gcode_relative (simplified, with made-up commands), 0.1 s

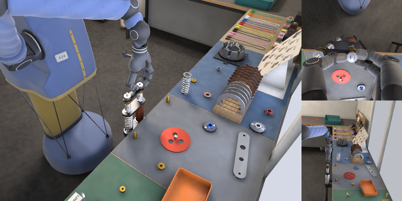R 639 -23 143, 0 0 -100, 4 100 0, 20, tips 0 -23 159, 15 20 161, -15 19 161. Base. Camera 1088 -664 782, -38 63 -68, 84 54 3

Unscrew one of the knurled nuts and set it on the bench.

G91 G1 X0.0 Y0.0 Z0.0 A-0.2 B0.0 C10.2 S5.3
